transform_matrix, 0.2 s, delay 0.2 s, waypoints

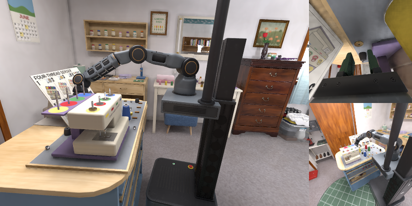R 599 343 67, -10 49 -87, -99 -17 1, 36. Base. Camera 71 963 406, 18 -93 -33, -98 -20 5
matrix: 0.143 -0.985 -0.095 0.599 -0.857 -0.171 0.486 0.343 -0.495 0.012 -0.869 0.067; gripper: 0.036
base: 0.000 0.000 0.000

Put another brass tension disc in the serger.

matrix: 0.146 -0.986 -0.085 0.596 -0.855 -0.169 0.491 0.355 -0.498 0.001 -0.867 0.047
base: 0.000 0.000 -0.001
